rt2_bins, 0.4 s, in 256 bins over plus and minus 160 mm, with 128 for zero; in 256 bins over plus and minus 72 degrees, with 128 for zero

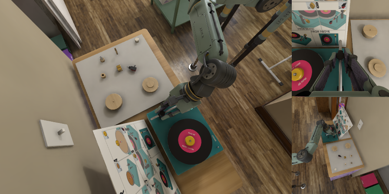R 938 -3 129, 55 -21 -81, -37 -93 -1, 21. Base. Camera 1047 31 683, -19 -22 -96, -67 75 -4

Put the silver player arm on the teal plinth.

0 128 128 120 128 128 128 255 128 128 128
